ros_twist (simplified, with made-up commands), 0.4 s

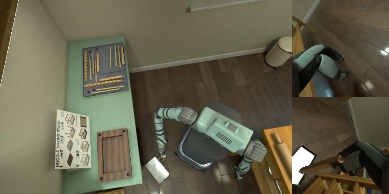R 366 -274 459, 29 -18 -94, 55 84 1, 11, tips 15 29 105, 19 55 108, 3 48 104. L 115 398 354, -17 -12 -98, -80 -56 20, 32, tips 13 -17 104, 18 -60 105, 3 -63 105. Base. Camera 554 -188 2300, -32 -27 -91, -54 84 -6

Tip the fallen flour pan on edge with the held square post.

right_twist: {linear: {x: -0.007, y: 0.002, z: -0.111}, angular: {x: -0.01, y: 0.04, z: 0.00}}
right_gripper: {position: 0.000}
right_thumb: {thumb_x: 0.000, thumb_y: 0.000, thumb_z: 0.000}
right_index: {index_x: 0.000, index_y: 0.000, index_z: 0.000}
right_middle: {middle_x: 0.000, middle_y: 0.000, middle_z: 0.000}
left_twist: {linear: {x: -0.010, y: 0.001, z: -0.106}, angular: {x: -0.01, y: 0.03, z: -0.01}}
left_gripper: {position: 0.032}
left_thumb: {thumb_x: 0.000, thumb_y: 0.000, thumb_z: 0.000}
left_index: {index_x: 0.000, index_y: 0.000, index_z: 0.000}
left_middle: {middle_x: 0.000, middle_y: 0.000, middle_z: 0.000}
cmd_vel: {linear: {x: 0.000, y: 0.000}, angular: {z: 0.000}}
